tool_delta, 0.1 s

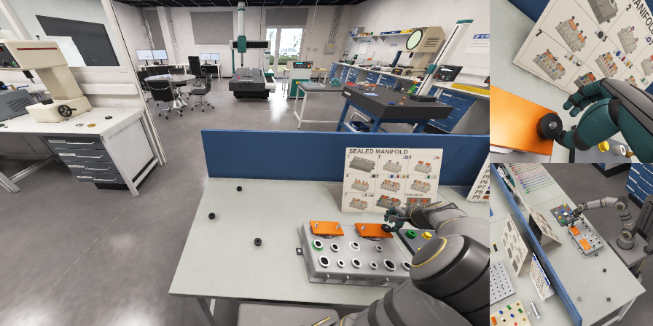R 535 538 352, 1 100 0, 43 0 90, 29, tips 8 20 104, 21 61 105, 5 61 105. Base. Camera 638, 0 59 81, 100 0 0

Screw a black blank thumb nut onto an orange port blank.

R513490501500500500507t505494501i500500500 B500500500
